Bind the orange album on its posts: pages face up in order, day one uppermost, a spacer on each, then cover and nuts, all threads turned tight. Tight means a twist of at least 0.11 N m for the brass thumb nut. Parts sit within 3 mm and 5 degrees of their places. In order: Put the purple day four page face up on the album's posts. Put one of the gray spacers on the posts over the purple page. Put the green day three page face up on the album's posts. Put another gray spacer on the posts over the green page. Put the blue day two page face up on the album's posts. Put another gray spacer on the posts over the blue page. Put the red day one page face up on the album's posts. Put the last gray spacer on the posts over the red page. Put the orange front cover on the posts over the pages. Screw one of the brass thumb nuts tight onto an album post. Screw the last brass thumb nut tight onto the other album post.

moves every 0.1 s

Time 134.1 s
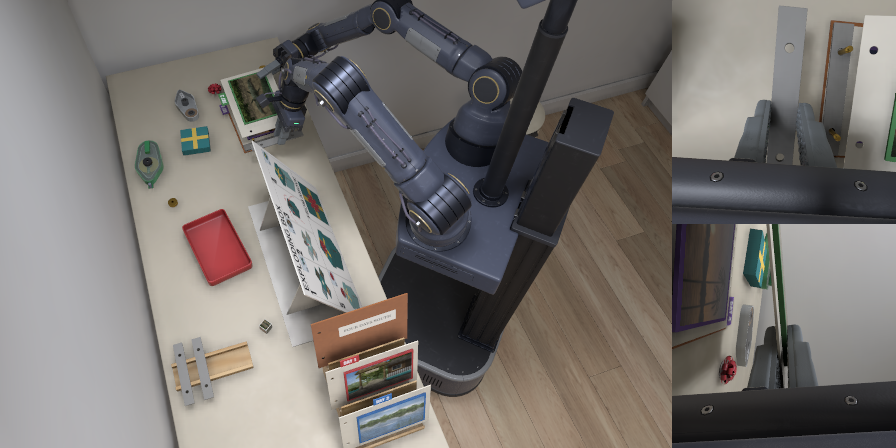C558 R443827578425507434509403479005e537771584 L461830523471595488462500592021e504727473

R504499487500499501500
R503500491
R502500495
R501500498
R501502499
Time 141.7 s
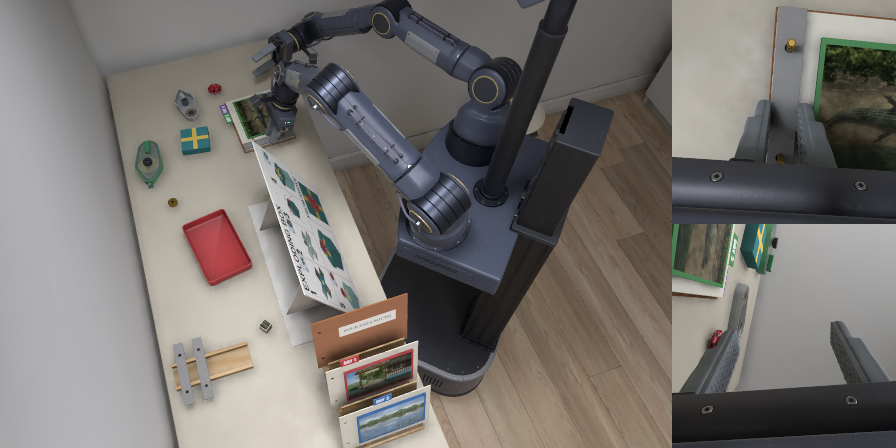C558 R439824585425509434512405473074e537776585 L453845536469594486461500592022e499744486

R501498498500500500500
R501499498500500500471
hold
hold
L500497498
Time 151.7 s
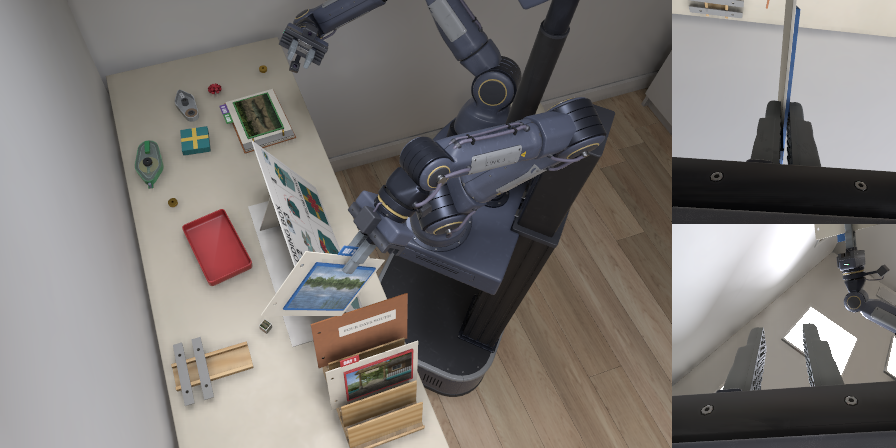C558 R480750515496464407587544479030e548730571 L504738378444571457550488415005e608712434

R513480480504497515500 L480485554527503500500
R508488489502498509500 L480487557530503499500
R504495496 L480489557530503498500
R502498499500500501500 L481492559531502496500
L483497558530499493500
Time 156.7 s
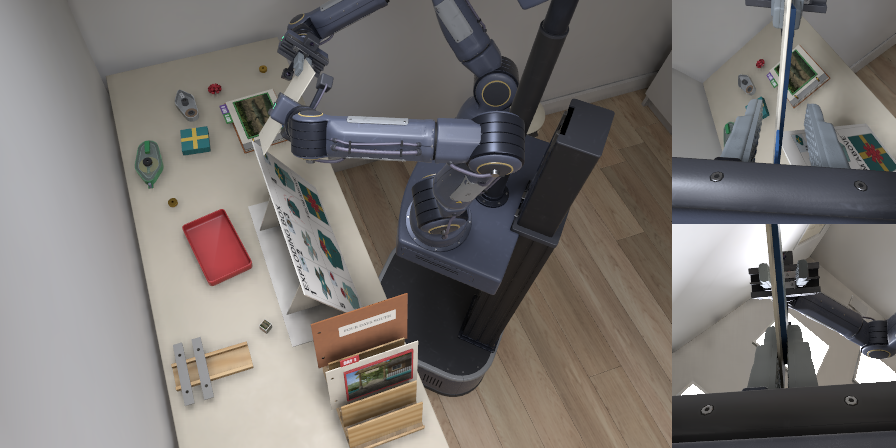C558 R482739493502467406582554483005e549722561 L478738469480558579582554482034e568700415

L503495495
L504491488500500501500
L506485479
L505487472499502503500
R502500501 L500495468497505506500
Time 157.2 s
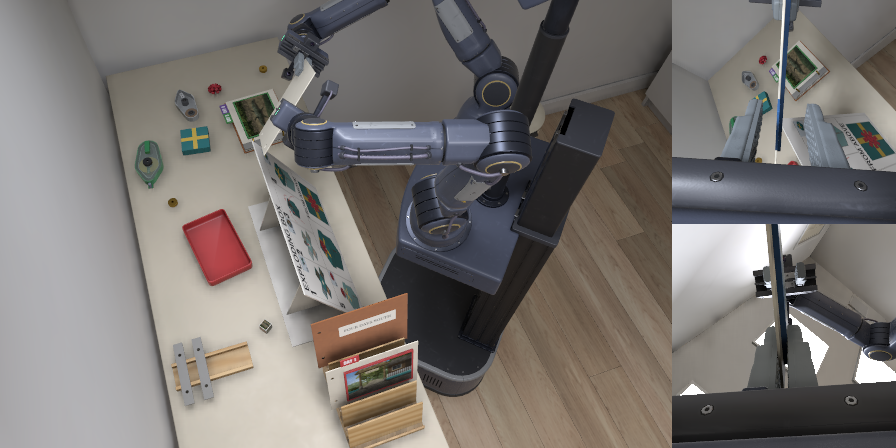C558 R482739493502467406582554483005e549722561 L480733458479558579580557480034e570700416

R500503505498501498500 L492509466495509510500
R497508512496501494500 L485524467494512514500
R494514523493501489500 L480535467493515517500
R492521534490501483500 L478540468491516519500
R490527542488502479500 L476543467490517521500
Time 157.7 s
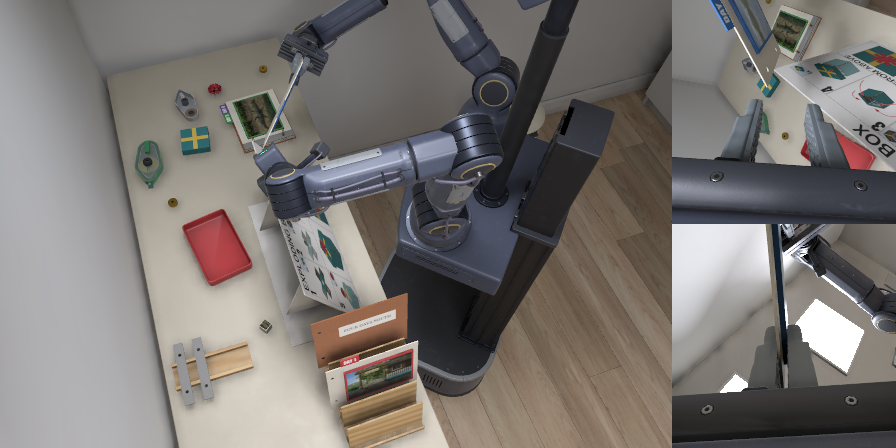C558 R478747505492456410591533476005e547727567 L469750439481562576551572454034e557700414

R488530545487502477500 L477541467491517520500
R486532547487502476500 L478541466489517518500
R484535546487502474500 L478542465486519517500
R481537544488502473500 L478543463483521515500
R479538539490502473500e494522512 L480542462480522512500
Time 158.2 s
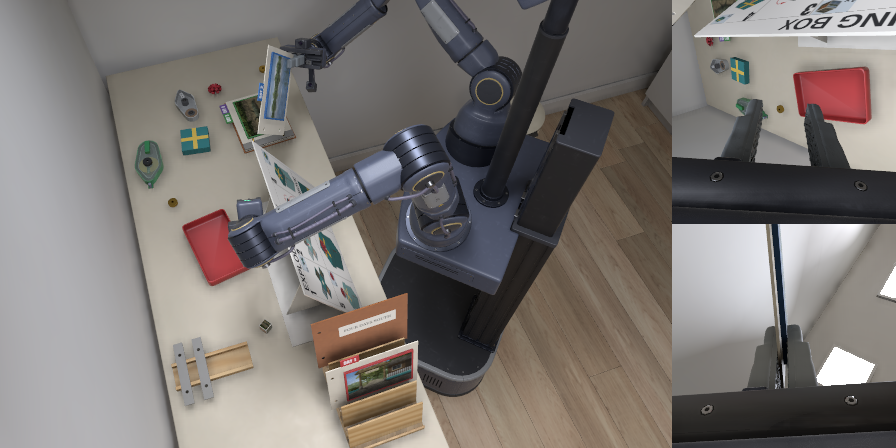C558 R469767530464448423593480470005e545741578 L456774420487575565506566425034e535705410

R478540538491501472500e494521509 L480541461478523510500
R477542538491501471500 L479541460476524510500e467518492
R477542538491501471500 L479541461477524508500
R477543539492502471500 L479541461478525507500
R478543540493502472500 L478541463479526504500
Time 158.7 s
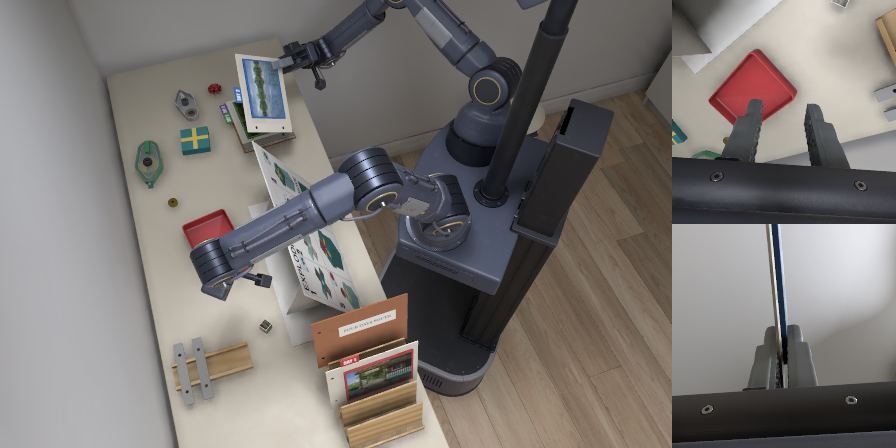C558 R455791551437464431567430476005e543752583 L444797398498594533460529413034e517715406

R480542540494503472500 L479541465480528501500
R482543542496503472500 L478541466480529498500
R483542541497503473500 L478540467480528497500
R485542539497503474500 L477540468481528496500
R487540535498503477500e490523498 L477539467481528496500
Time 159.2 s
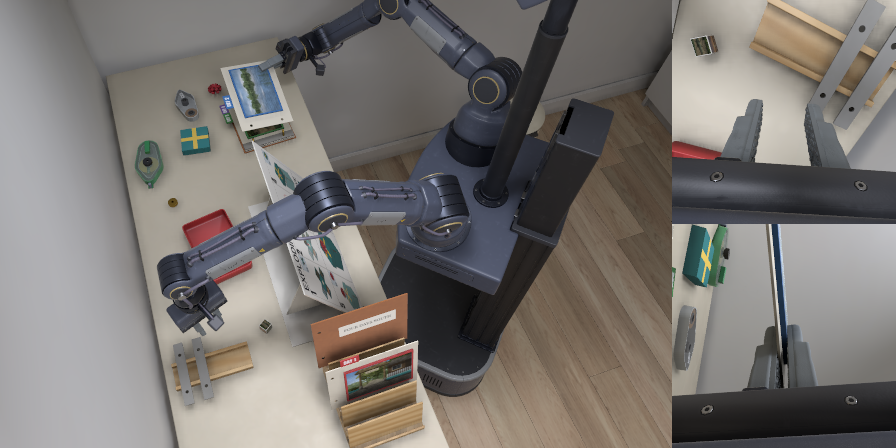C558 R445815573423496436523405479005e541761585 L431820379511599495419506441034e496733407

R491535526498502483500e491524497 L479534470483526497500
R495529516499501490500e492525498 L482528476486522498500
R498521509499501495500 L487519483490515499500
R500512503 L493509491494508500500
R502506500 L497503497497504500500
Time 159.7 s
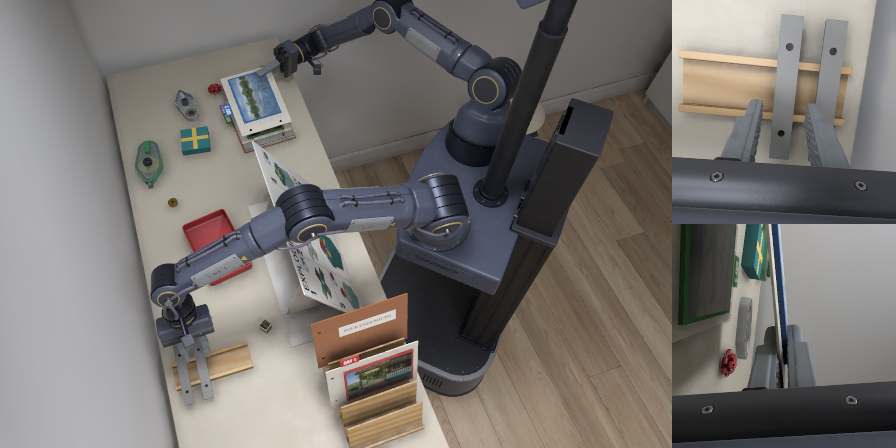C558 R442828579422506437509402480005e538772585 L424832368510596472405501467034e487746409

L499499500
R501499500500500500500
hold
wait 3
L502499501
hold
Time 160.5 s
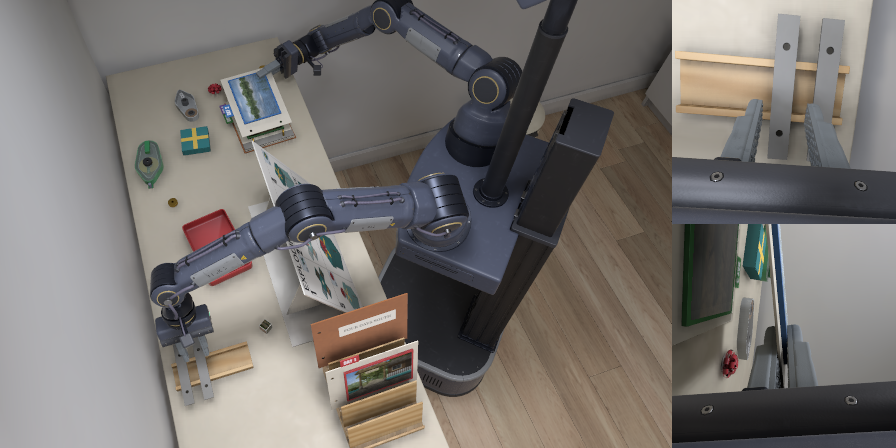C558 R442828579422506437508402480005e538772585 L424832369510595472405500468034e487747409

hold
hold
L502500501
L502503501
L502508500499500500500
L502513499
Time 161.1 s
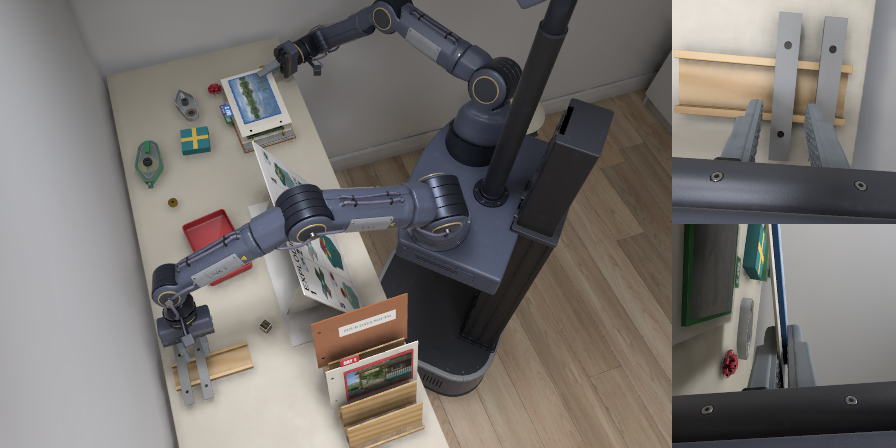C558 R442828579422506437508402480005e538772585 L424835369510595471405500468034e486747409

L502516498
L503518497
L502514497
L502510497
L502506498
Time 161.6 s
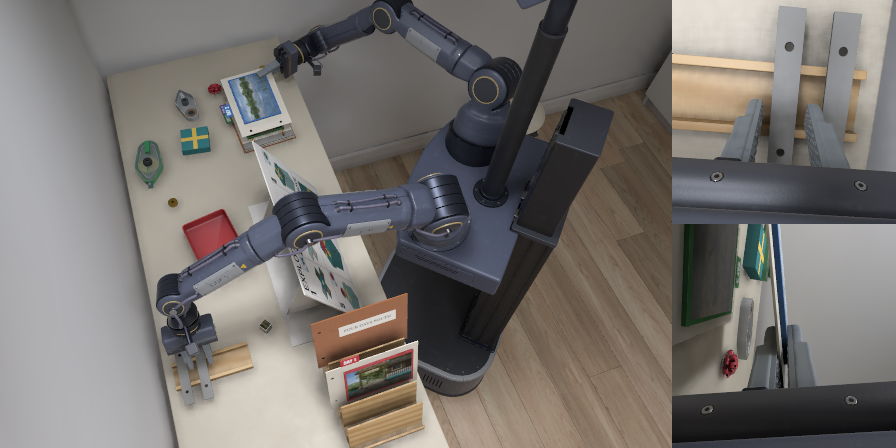C558 R442828579422506437508402480005e538772585 L424843367510595471405500468034e485752408

L502503499
hold
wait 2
L501499501500500500466
hold
hold
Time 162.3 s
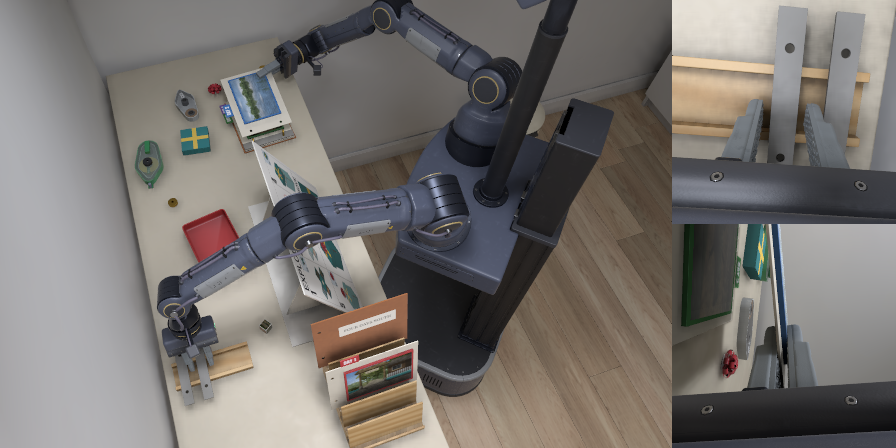C558 R442828579422506437508402480005e538772585 L424844367510595471405500468026e485753408

hold
hold
hold
L502497500
L502493500
L501487501
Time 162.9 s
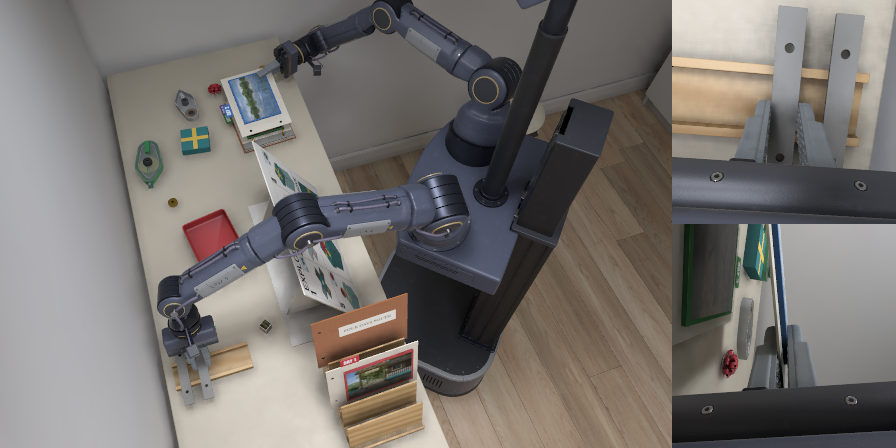C558 R442828579422506437508402480005e538772585 L425843367510595471405500468021e485752408

L501481504500501500500
L503478511500503498500
L505479522500506495500
L506484535500509492500
L507489547500512490500
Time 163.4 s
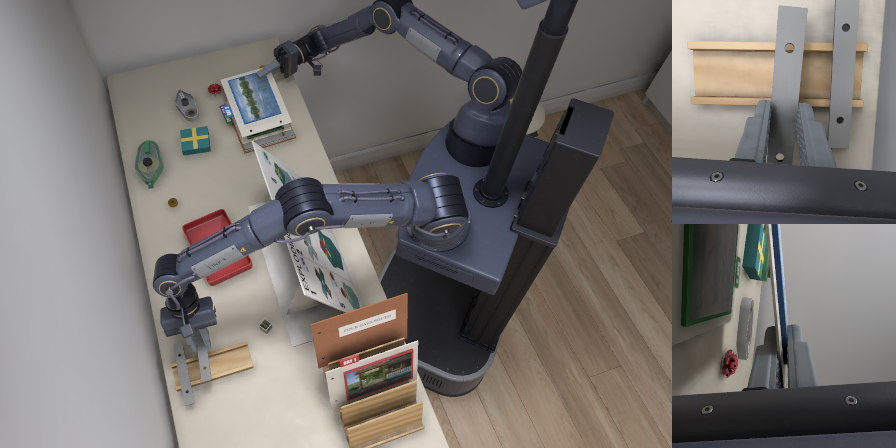C558 R442828579422506437508402480005e538772585 L426833376514594470403507476021e486745413

L507492554500514489500
L508494557500515488500
L509495556500516488500
L509495557500516487500
L508494558500515487500
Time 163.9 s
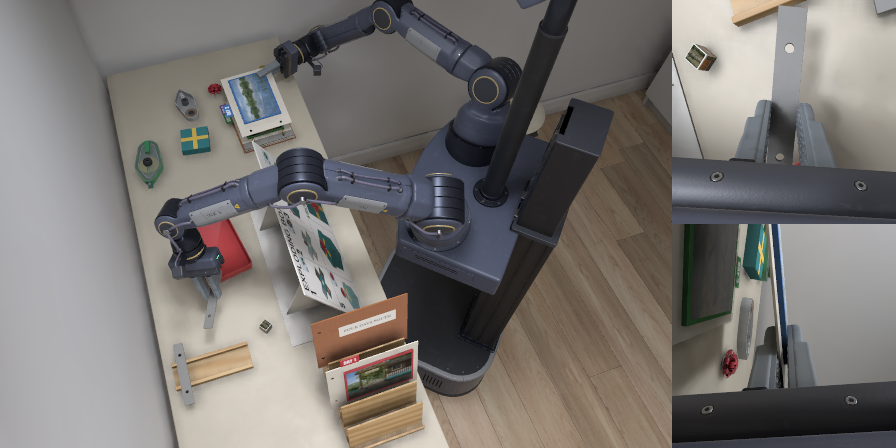C558 R442828579422506437508402480005e538772585 L429830407526590464405529505021e484741428

L507494556500515488500
L508494555500515489500
L508495558501516489500
L509497556503516491500
L510499557506517493500
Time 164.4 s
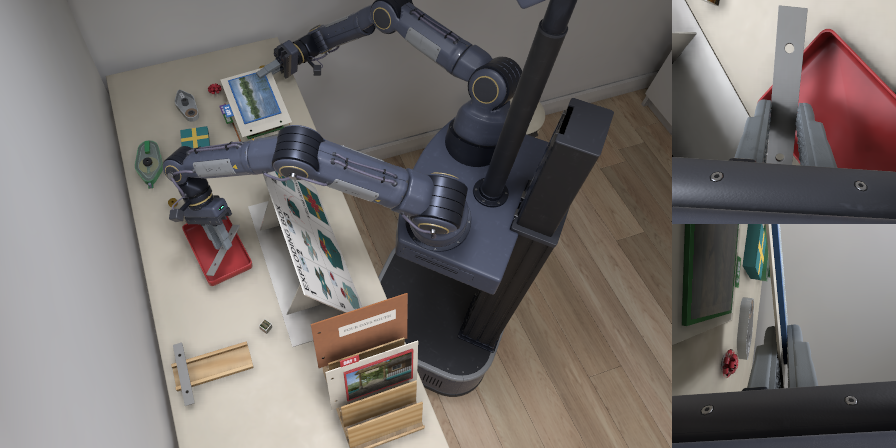C558 R442828580422506437508402480005e538772585 L433828439532584457418548533021e483744445

L511500557508517495500
L511500559510518496500
L511501557510518497500
L513502556510517498500
L516502554509516501500
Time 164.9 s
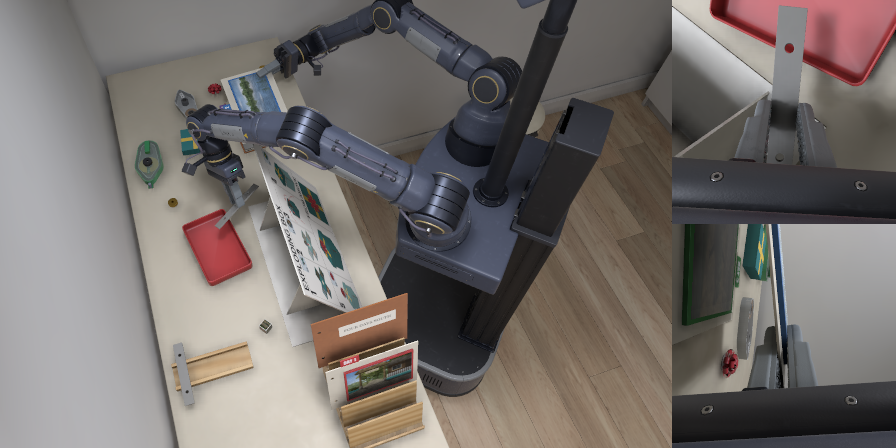C558 R442828580422506437508402480005e538772585 L439829471524589462439544566021e485742456

L518501553509514506500
L521501554509513510500
L524501553509511513500
L526501552509510515500
L526501551509510516500
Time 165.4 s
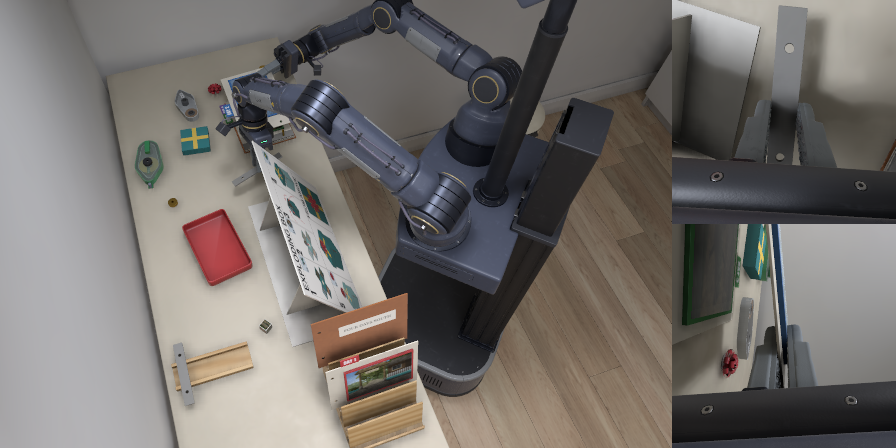C558 R442828580422506437509402480005e538772585 L450830501497596474451522584021e495732464

L524501548508509515500
L522500544508508513500
L517500533506507510500
L512500522504505507500
L506500511502502503500
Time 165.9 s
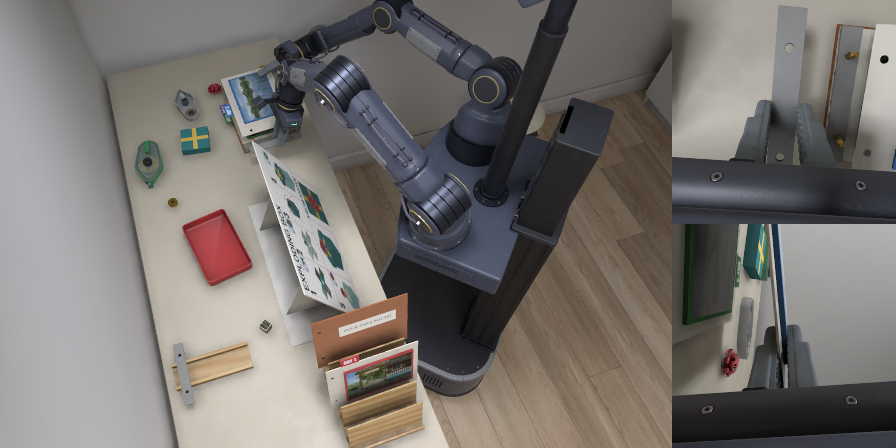C558 R442828580422506437509402480005e538772585 L461830522473595487461501592021e504727474

L502499503
L501499499501500500500
hold
hold
R502498497 L500499499
